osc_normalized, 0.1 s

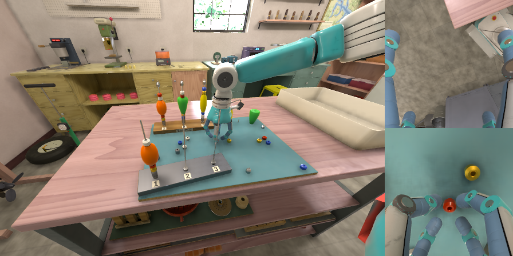R 430 -327 40, 0 0 -100, -64 76 0, 27, tips 0 -20 124, 20 0 124, 0 20 124, -21 0 123. L 476 258 403, 0 0 -100, 0 -100 0, 126, tips 0 73 123, 73 0 123, 0 -73 123, -73 0 123. Base. Head -32 34. Camera 151 -46 341, 70 -43 -57, -52 -85 0

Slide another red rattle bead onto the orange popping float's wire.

[0.000, 0.001, -0.026, 0.000, 0.000, 0.000, 0.73, 0.000, 0.013, 0.000, -0.011, 0.000, 0.000, 0.000, -0.016, 0.001, 0.011, 0.000, 0.000, 0.000, 0.000, 0.000, 0.000, 0.000, 0.000, -1.00, 0.000, 0.000, 0.000, 0.000, 0.000, 0.000, 0.000, 0.000, 0.000, 0.000, 0.000, 0.000, 0.000, 0.000, 0.000, 0.000, 0.000]
